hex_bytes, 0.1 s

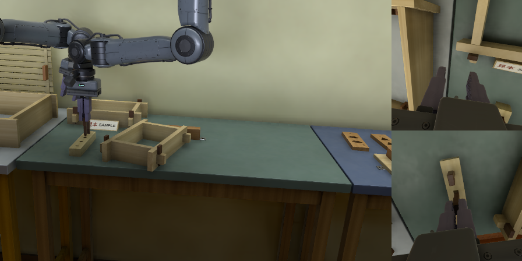R -332 388 1248, 0 100 1, 100 0 -5, 8. L -431 364 1423, -28 96 7, 95 28 -12, 34. Base. Camera 484, 2 31 95, 100 -6 0

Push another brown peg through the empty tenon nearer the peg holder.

84F8727968057FD834FFF800800800800800800A2D800800800
